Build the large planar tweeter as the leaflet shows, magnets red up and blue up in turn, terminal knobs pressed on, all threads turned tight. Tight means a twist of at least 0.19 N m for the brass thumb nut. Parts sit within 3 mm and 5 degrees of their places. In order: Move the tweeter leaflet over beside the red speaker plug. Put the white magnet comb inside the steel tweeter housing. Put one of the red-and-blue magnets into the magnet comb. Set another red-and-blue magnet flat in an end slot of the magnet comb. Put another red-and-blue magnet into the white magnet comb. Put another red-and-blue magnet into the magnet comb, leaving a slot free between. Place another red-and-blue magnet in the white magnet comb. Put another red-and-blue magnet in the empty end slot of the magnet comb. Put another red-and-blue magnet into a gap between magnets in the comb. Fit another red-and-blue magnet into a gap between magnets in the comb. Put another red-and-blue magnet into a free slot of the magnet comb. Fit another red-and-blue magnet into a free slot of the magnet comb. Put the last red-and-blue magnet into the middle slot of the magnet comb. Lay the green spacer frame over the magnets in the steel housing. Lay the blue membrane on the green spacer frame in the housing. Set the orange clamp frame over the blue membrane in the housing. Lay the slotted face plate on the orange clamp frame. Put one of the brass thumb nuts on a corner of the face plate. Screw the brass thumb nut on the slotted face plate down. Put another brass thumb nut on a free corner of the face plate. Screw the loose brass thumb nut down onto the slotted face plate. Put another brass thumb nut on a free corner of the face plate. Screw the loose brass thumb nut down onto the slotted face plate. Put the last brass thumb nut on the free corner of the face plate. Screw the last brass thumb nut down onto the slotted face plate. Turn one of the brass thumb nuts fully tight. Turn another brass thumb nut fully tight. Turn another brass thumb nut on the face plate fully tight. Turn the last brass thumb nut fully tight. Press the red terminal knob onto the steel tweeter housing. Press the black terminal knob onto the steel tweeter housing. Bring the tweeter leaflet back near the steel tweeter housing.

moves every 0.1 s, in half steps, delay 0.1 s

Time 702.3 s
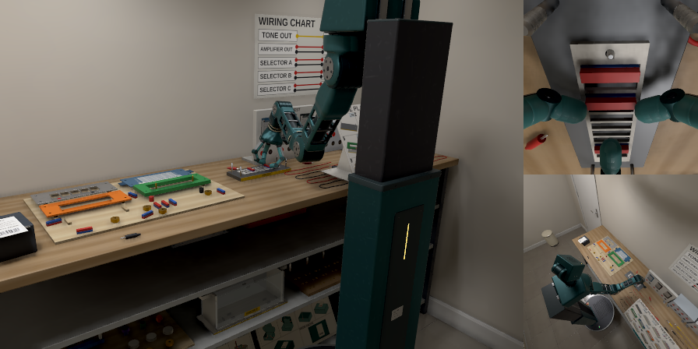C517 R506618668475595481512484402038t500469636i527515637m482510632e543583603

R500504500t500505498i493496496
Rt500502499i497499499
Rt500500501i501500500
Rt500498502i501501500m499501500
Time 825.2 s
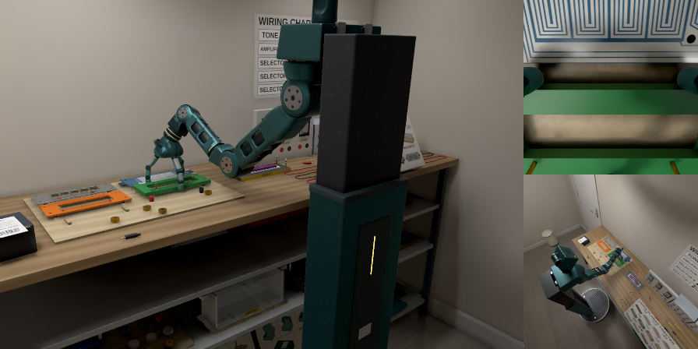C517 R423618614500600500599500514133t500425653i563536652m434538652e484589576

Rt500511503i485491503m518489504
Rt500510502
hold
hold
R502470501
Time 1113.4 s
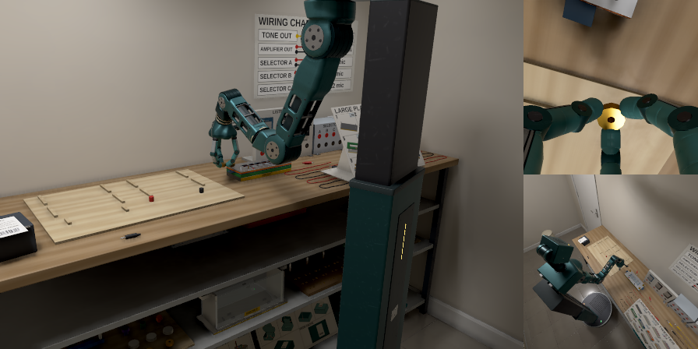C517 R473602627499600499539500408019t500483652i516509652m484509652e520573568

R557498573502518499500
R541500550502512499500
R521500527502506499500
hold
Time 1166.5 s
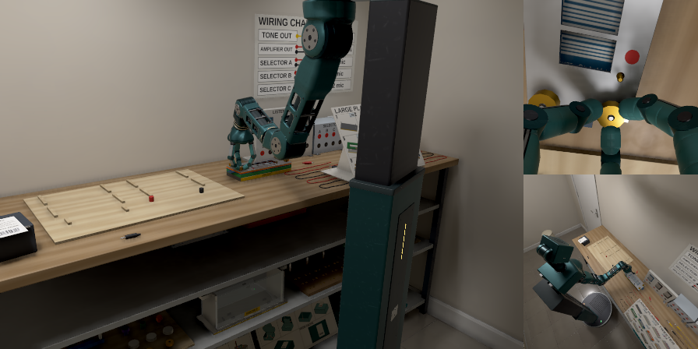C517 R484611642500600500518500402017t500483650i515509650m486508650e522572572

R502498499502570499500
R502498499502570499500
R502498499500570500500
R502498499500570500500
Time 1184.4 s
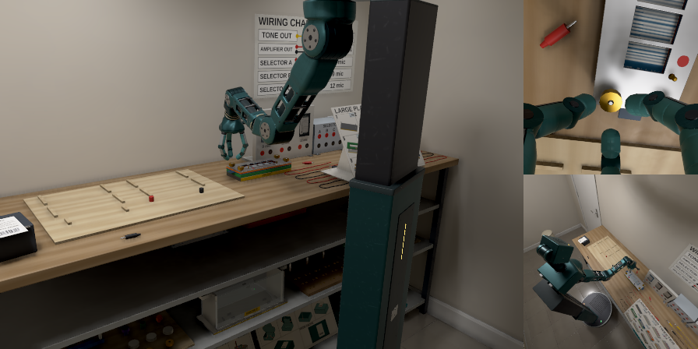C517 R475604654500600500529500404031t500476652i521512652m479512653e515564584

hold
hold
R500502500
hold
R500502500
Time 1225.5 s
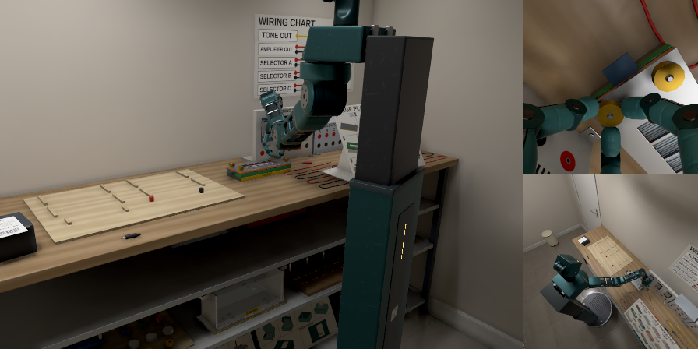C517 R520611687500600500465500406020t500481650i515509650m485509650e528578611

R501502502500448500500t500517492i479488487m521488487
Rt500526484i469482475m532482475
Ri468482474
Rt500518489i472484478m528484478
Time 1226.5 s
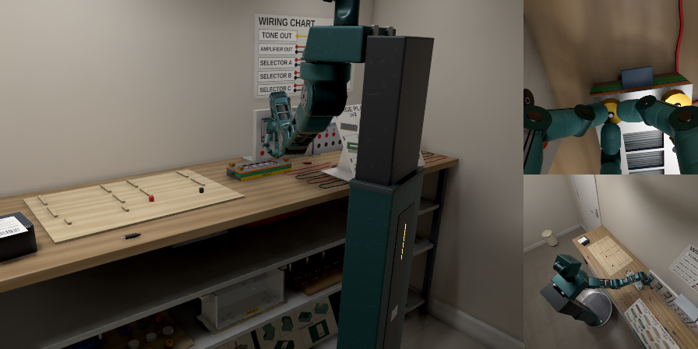C517 R520610687500600500496500400011t500488647i513508649m488507649e530580611

hold
hold
R498502501500500500500
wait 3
Rt500518489i472484478m527484478
Rt500507495i483490489m516491489
Rt500491502i502501500m497502500
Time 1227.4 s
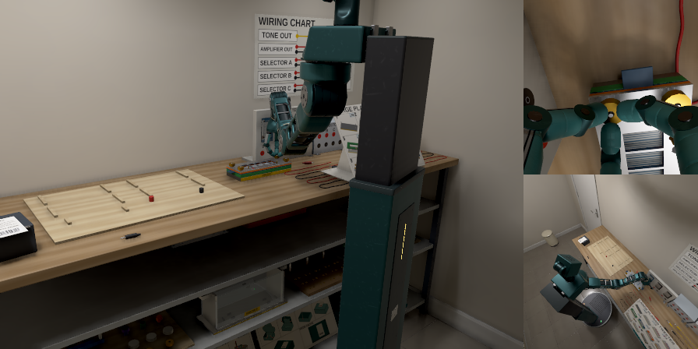C517 R520610687500600501497501400011t500488648i513508649m488507649e530580611

Rt500484505i512507504m488507504
Rt500482506i514508504m486508504
R500502500i514508504
Rt500497501i505503501m496503501
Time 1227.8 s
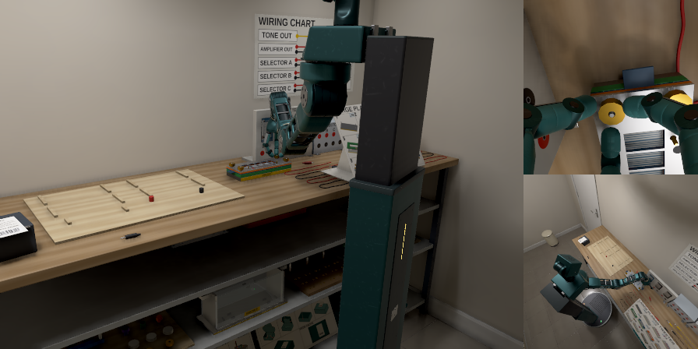C517 R520610688500600500497500400038t500472652i524514652m477513652e530580611

Ri500500501
R502500499t500506500i495497500m504498500
R502504499
R502508499499502498500t500504499i495497498m504498499
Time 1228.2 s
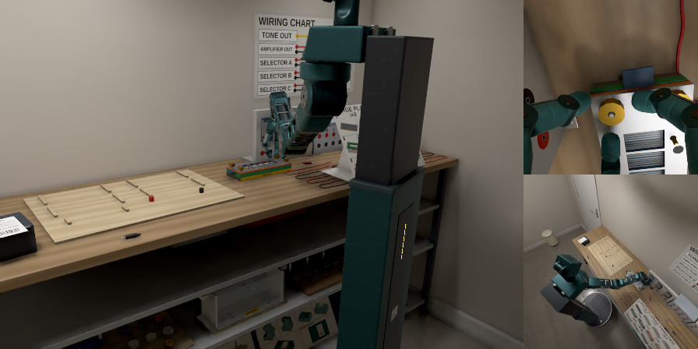C517 R520610688500600500496500400038t500473653i524514653m476514652e530580611

Ri498499500m502499500
Rt500505500i496498500m503498500
Rt500508500i492495500m508496500
Rt500502499i496498499m503498499
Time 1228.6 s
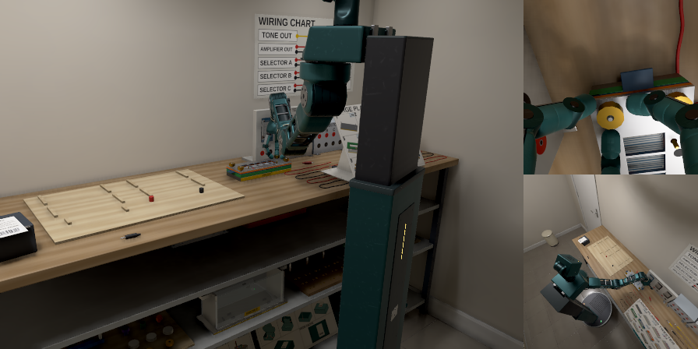C517 R520611687500600500496500400031t500477652i521512653m479512652e530580610

Rt500511494i485491492m515491492
Rt500521488i475486482m525485482
Rt500526485i469482476m531482476
Rt500525485i469482476
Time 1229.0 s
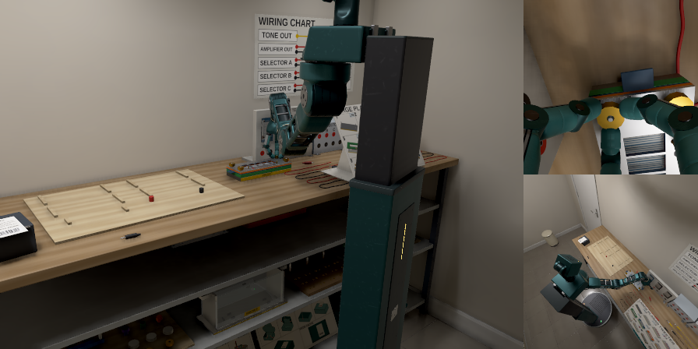C517 R520611688500600500496500400018t500483651i515509651m486508650e530580610

Rt500525485i469482475
Rt500525484i468481474m530482476
Rt500527482i466480471m533481473
hold
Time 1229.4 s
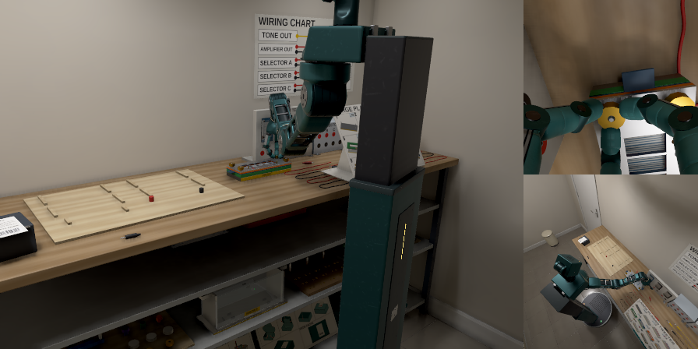C517 R520611688500600500496500400017t500483650i515509651m486508650e530580610

Rt500527483
R503496498500510500500
R502496496500536500500
R501496497500560500500
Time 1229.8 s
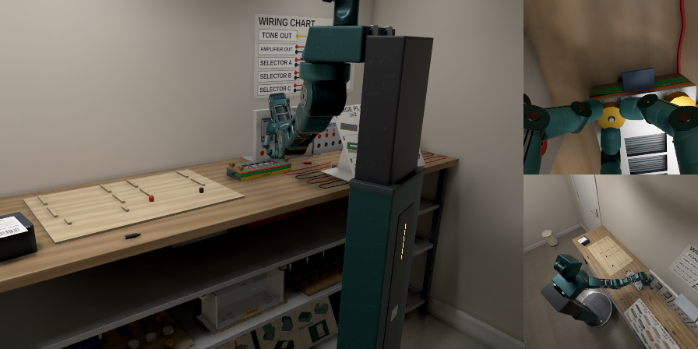C517 R520611688500600500490500401017t500483650i515509651m486508650e529579611

R501496497500568500500
R502496496500570500500
R502496496500570500500
R501496497500570500500
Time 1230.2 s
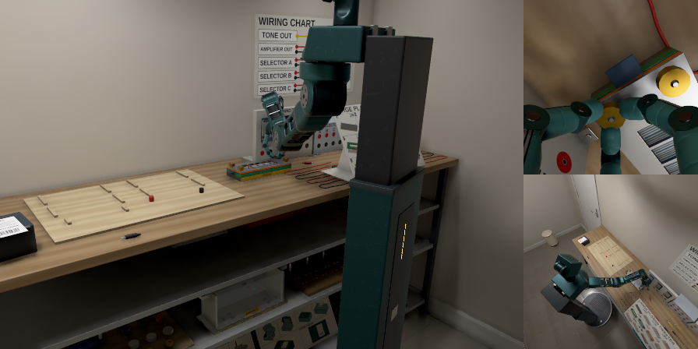C517 R520611688499600500443499418017t500483650i515509650m486508650e525574613

R501496497499570498500
R502494496501558497500
R499494496502532499500
hold
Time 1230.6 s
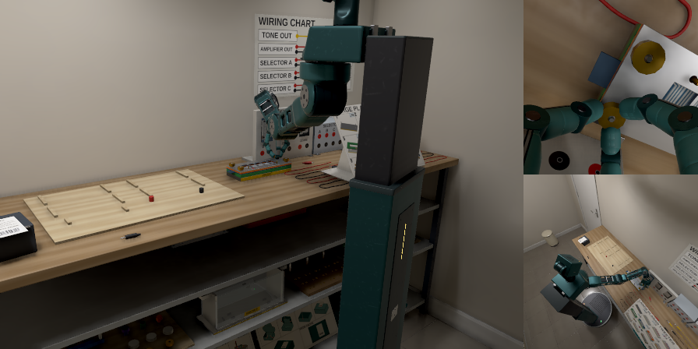C517 R520611688500600500413500450017t500484650i515509651m486508650e522566616

hold
R501498497500500500500
hold
Ri465479470
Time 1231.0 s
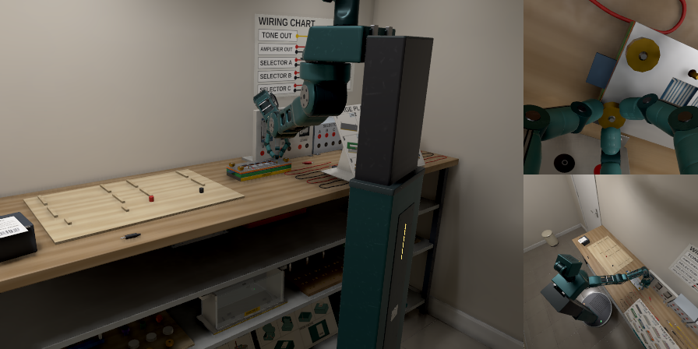C517 R520611688500600500413500451016t500484650i515509651m486508650e522566616

hold
Rt500525484i467480472m531483475
Rt500513493i482489489m517491490
Rt500499500i499500500m501500500
Ri501500500m499500500
R501498497t500499500i501501500m499500500
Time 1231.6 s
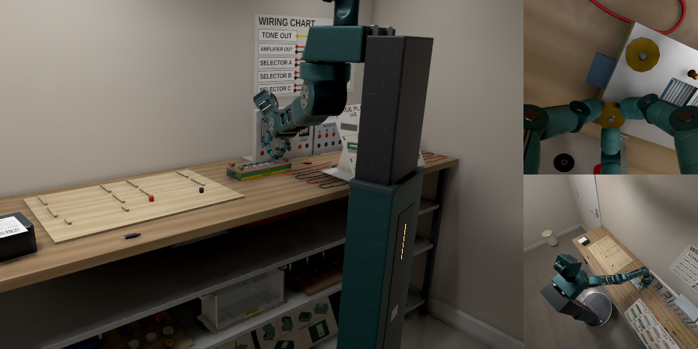C517 R520611688500600500413500451020t500481651i516509651m485509651e522566616

Rt500499499i501501499m499500499
Rt500498499i502501499m499501499
Rt500492501i506503501m493504500
Rt500492502i507504502m491505502
Rm494504502
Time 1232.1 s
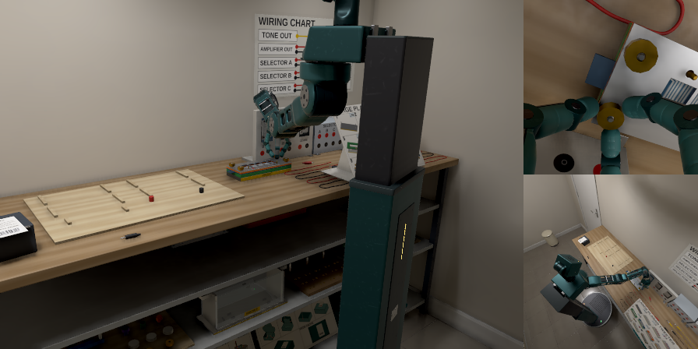C517 R520611687500600500412500452031t500475651i520512651m480512651e522566616

Rt500498501i501501501m498501501
R500498500500478500500
R499496498500440500500t500509497i488493495m512493495
R499498498500416500500t500521491i474485485m526485486
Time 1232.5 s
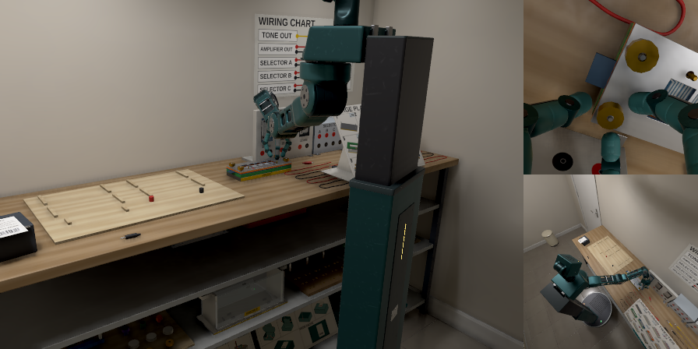C517 R520611687500600500419500441038t500472652i523513652m476514652e523571614

R502498499500410500500t500531483i465480473m536479474
R503500501500410500500t500497502i502501502m496502503
R502506503500410500500t500495503i502501502m497502503
R502508503500432500500i501500502m498501502
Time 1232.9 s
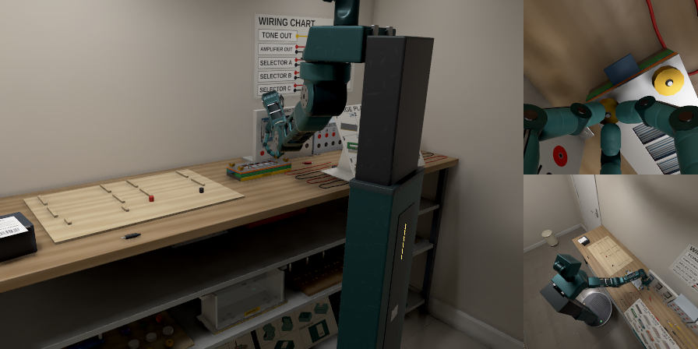C517 R520610687500600500474500403012t500485648i512507648m488507648e529579611

R501510502498468501500t500497502i499500501
Rm500500501
hold
hold
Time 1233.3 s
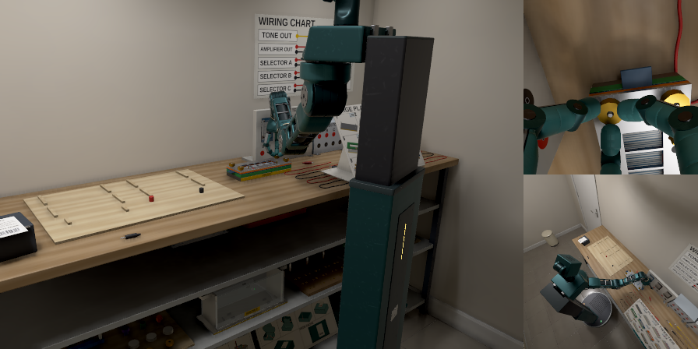C517 R520609687500600500496500400017t500481650i514508649m487508649e530580611

R500510500498530501500
R500510500498558501500
R500510500500568500500
R498510501499570498500
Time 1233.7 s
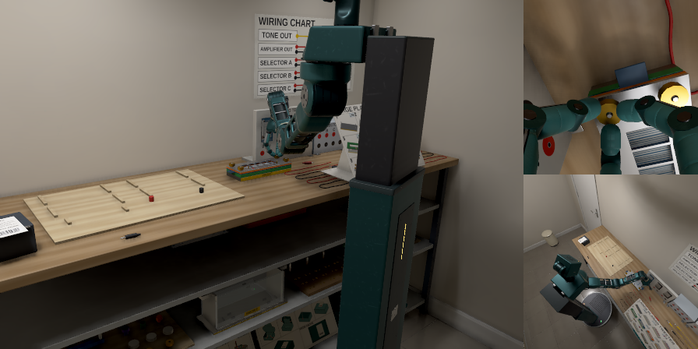C517 R520609687499600500470500404017t500481650i513507649m486508649e527578611

R498510501497572499500
R498510501499572498500
R499508503499572498500
R501508502499566498500
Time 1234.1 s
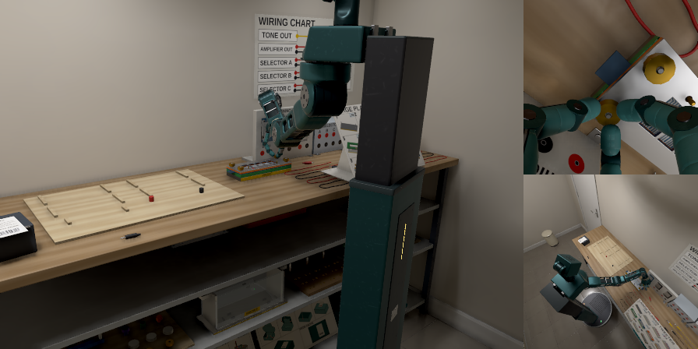C517 R520610687500600500427500432018t500480650i513508650m486508649e523570615

R502508499499542498500
R500506500
hold
hold
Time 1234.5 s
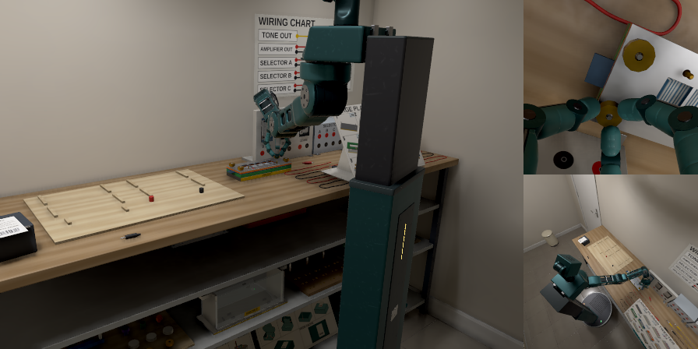C517 R520610687500600500413500451019t500480650i514508650m484509650e522566617

R501502502500500500500
Rm503499499
R500502500
hold
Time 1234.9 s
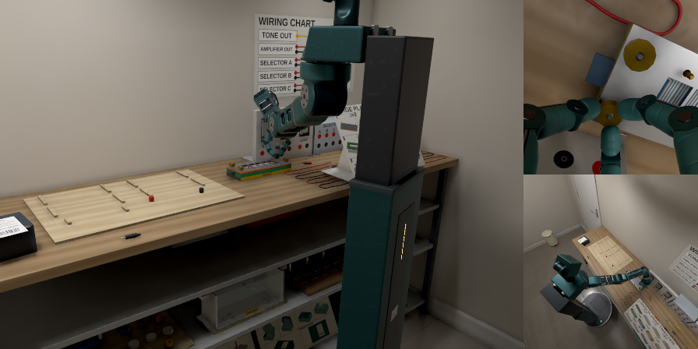C517 R520610687500600500413500451019t500480650i514508650m484509650e522566616

R500502500500500500500
Ri497499499
Ri497499499m503499499
Ri497499499m503499499
R500500500i497499499m503499499
Ri497499499m503499499
Ri498500499m504499498
Ri498500499m504499498
Ri498500499m503499499
Ri499500500m501500500
R500502500500496500500t500499500i501500500m499500500
R500504500500470500500m499501500
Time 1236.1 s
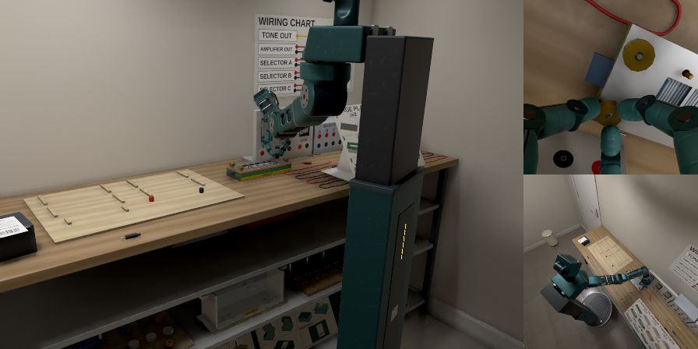C517 R520610687500600500413500450019t500480650i514508650m484509650e522566616

R500506500500434500500t500499500
R500504500500414500500
R500502500500408500500
R501502502500408500500
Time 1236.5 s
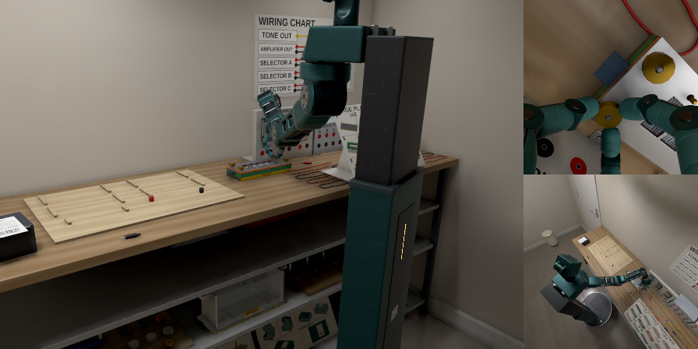C517 R520611687500600499447499415022t500479651i515509650m483510650e526577612

R501502502501414502500t500496502i504502502m498501502
R501500502501444502500m500500502
R500500500m501499502
Rm503498501
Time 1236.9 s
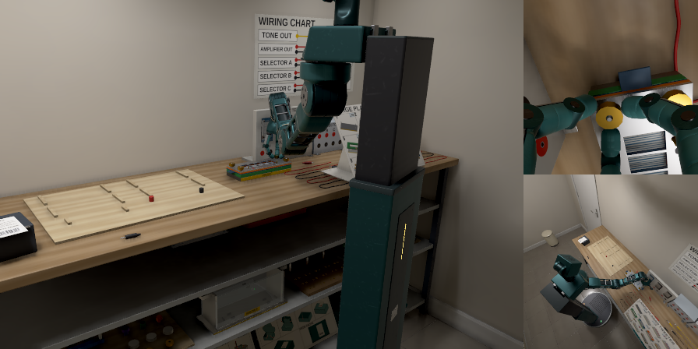C517 R520611687500600500496500400028t500475652i518511652m482510652e530580611

R500500500500500500500m504497500
Rt500505498i496497498m506497497
Rt500518492i480488489m521488487
Rt500528485i468481477m533481474
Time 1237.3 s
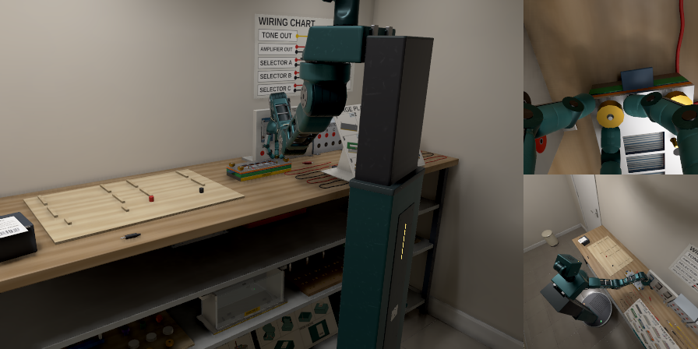C517 R520611687500600500496500400022t500478651i517510651m485509652e530580611

Rt500528483i465480471m537479467
Rt500526484m536480468
hold
Rm535480469
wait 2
Rt500514493i479488487m522488486
Rt500501499i498499499m502499499
Rt500499500i501500500m499500500
Rt500499500i501501500m499500500
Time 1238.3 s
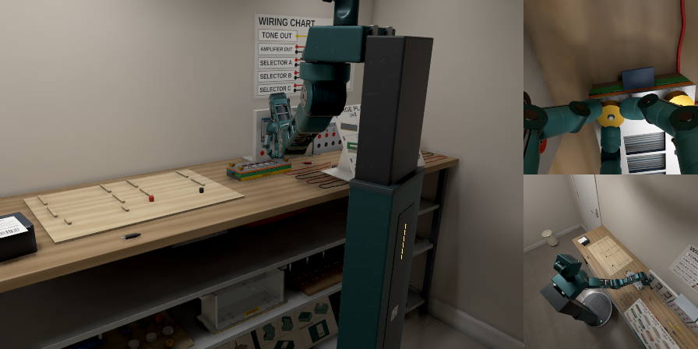C517 R520611687500600500496500400019t500481650i516509651m485508652e530580611

Rt500499500i501501500m500500499
R502500499t500498500i502501500m499500499
Rt500492500i506503500m492504499
Rt500491501i506503501m490506500
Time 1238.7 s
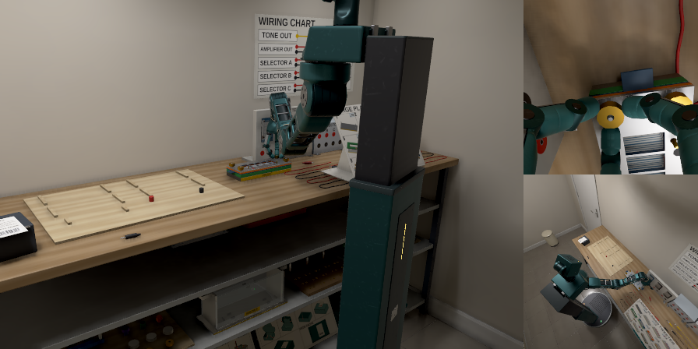C517 R520611687500600500496500400027t500477650i519511651m482510652e530580611

Rt500494501i505503501
Rt500498502m497502501
Rt500502501i498499501m503498500
Rt500503501
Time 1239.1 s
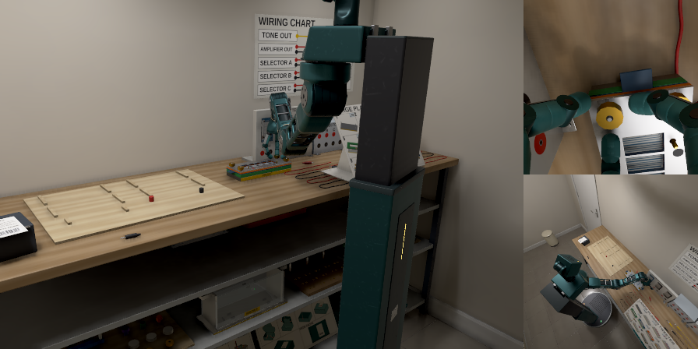C517 R520611687500600500496500400039t500472652i523513652m475514652e530580611

Rt500502500i500500501m501499500
Rt500507497i491495496m509495496
Rt500501500i499500500m501500500
Rt500505499i493496497m506497498
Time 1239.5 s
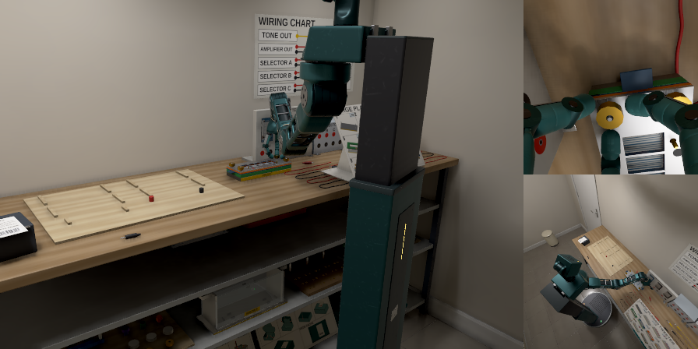C517 R520611687500600500496500400026t500477651i518510651m481511650e530580610

Rt500511496i486492493m513492494
Rt500501501i499499501m500500502
Rt500499501i500500501m499500501
Rt500512495i485491492m515491492
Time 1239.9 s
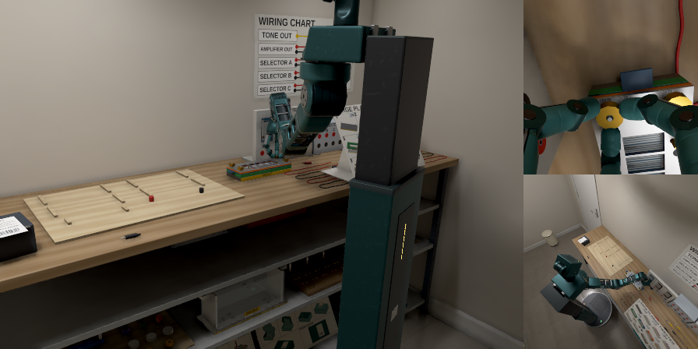C517 R520611687500600500496500400023t500479652i516509651m483510651e530580611

R498500501t500524486i471483478m529483478
Rt500524486i471483478m529484479
Rt500518490i476486483m522487485
Rt500517491m521488486
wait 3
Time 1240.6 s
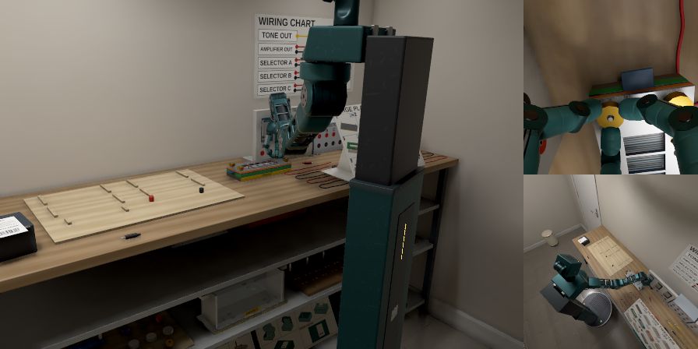C517 R520611687500600499496499400017t500482650i515508650m486508650e530580611

hold
R500496500
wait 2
R500496500500528500500
R500496500500558500500
R500496500502568499500t500519490i474485481m524487484
R499496498502568499500t500522487i471483477m527486480
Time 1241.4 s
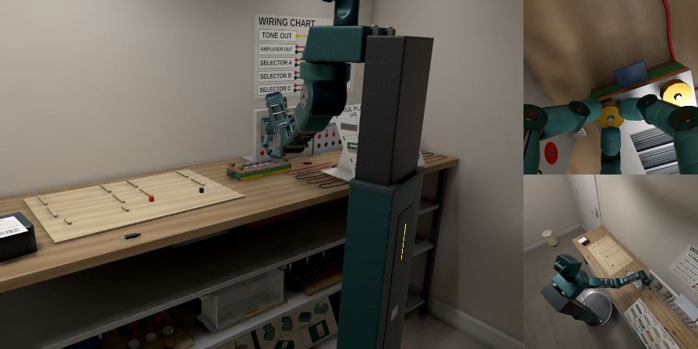C517 R520611688500600500463500407018t500482650i515508650m485508650e527578611

R499496498500568500500t500524485i468482473m530484476
R497496499500568500500t500525484i467481471m532483474
R496496501500570500500t500524485i468482473m534482473
R497496502502566499500m534482473
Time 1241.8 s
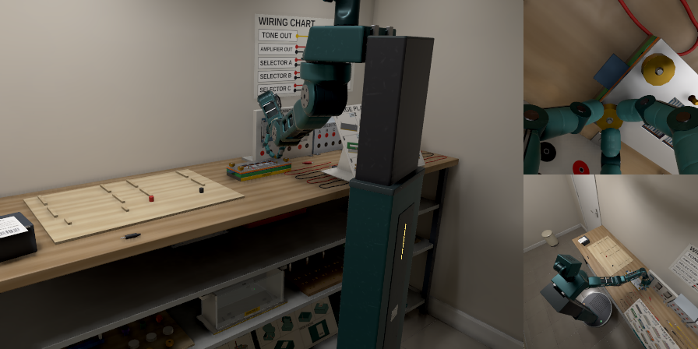C517 R521611687499600500422499437016t500484649i513507649m484509650e523570615

R497496502502540499500
R497496502500516500500t500523486i468482473m533482474
Ri468483473m534482473
Ri468483473m534482473
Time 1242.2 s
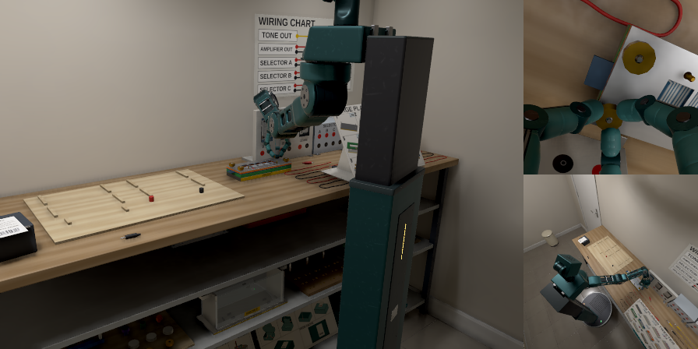C517 R520611687500600500412500452016t500483649i513508649m484509650e522566616

R500500500500500500500m534482473
Ri468483474m534482473
Ri468483474m534482473
Ri468483474m534482473
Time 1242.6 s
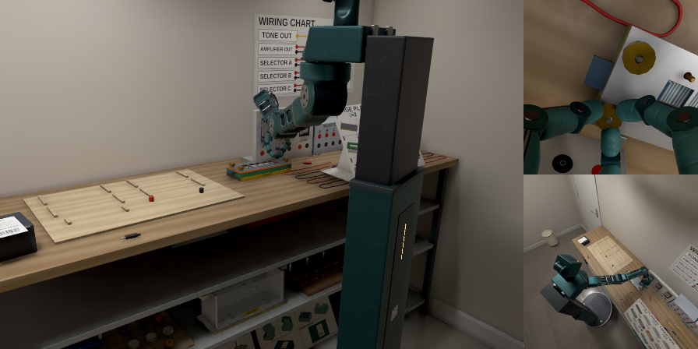C517 R520611687500600500413500451016t500483649i513507649m484509650e522567616

R500500500500500500500i468483474m534482473
Ri468483474m534482473
Ri468484474m534482473
Ri468484474m534482473
Rt500523486i469484475m533483474
Rt500511494i484492490m518491490
Rt500499500i499500500m501500500
Ri501500500m499500500
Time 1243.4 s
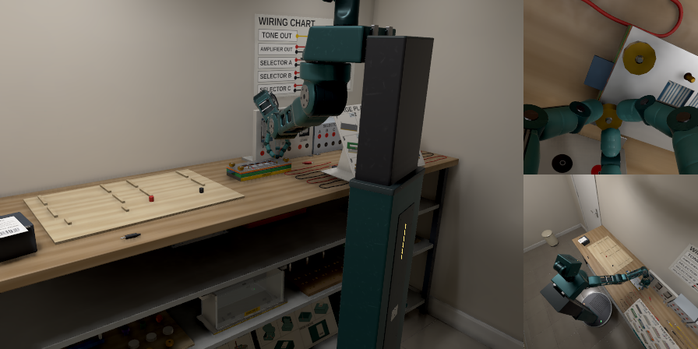C517 R520611687500600500413500451018t500482650i514508650m483510650e522567616

Rt500499500i501501500m499500500
Rt500499500m499501500
Rt500497500i502501500m498501500
Rt500493501i507504501m495503501
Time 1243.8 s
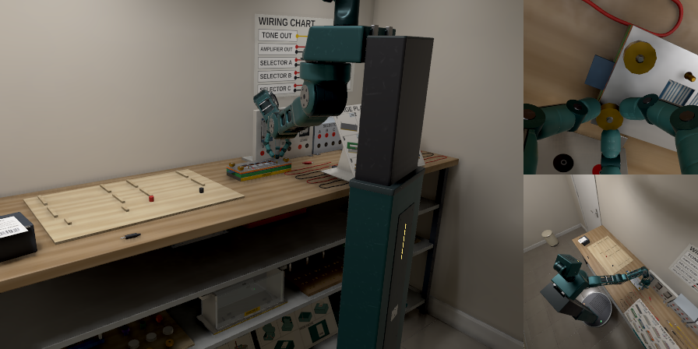C517 R520611687500600500413500451023t500480650i516509650m481511651e522567616

Rt500493502i509505502m494503501
Rt500495502
Ri502501501m498501501
R498498501500478500500
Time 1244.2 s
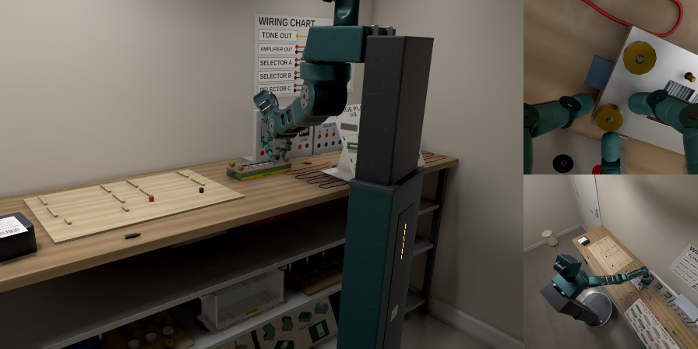C517 R520611687500600500413500451038t500473652i524514652m476514652e522567616

R497496502498442501500t500508497i489493496m511494496
R499496503500418500500t500502500i498499500m502499500
R500498500500410500500t500506498i492496497m508496497
R502500499500408500500t500516493i481489489m519489489
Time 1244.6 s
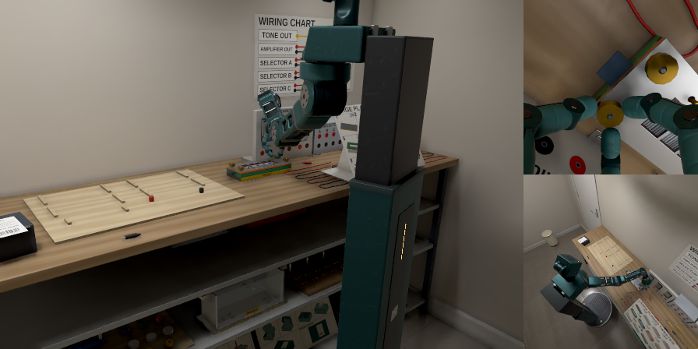C517 R520610687500600499450500413027t500477651i518510651m481511651e525575612

R503502501501408502500t500502499i497498499m503498499
R501502502501434502500t500504499i493496497m506497498
R501506502500470500500t500500501i496497499m503499500
R499508503t500503500i494496498m505497499
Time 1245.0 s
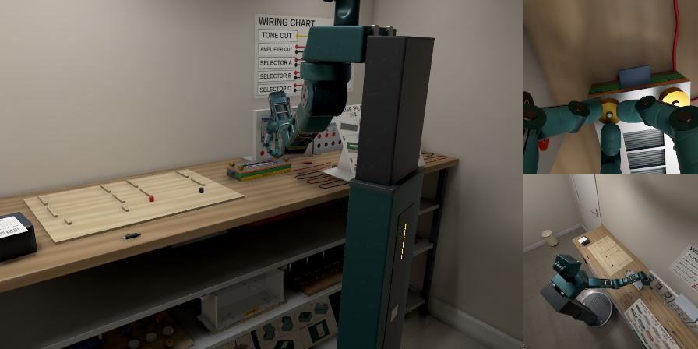C517 R520609687500600501496501400013t500484649i513507648m488507648e530580611

Rt500503499i493496497m506497498
Rt500504498i491495496m507496497
Rt500504498m508496496
Rt500504498i489494494m509495495
R501510502498520501500m510494495
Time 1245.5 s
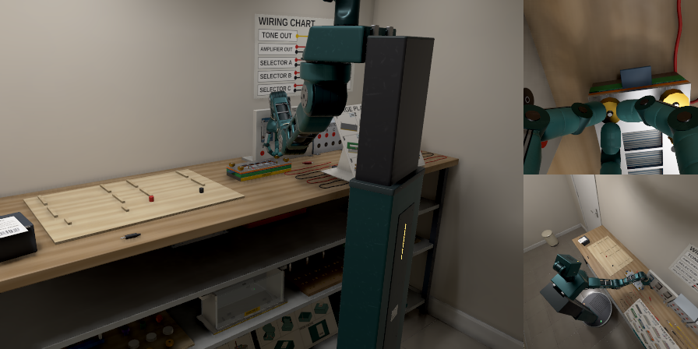C517 R520609687500600501497501400011t500486648i513507649m488507649e530579611

R501510502498548501500t500505498i488493493m511494494
R499510503497564499500i487492492m512493493
R498510504499570498500t500507497i487492492m513492492
R499510503499572498500i486492491m514492491
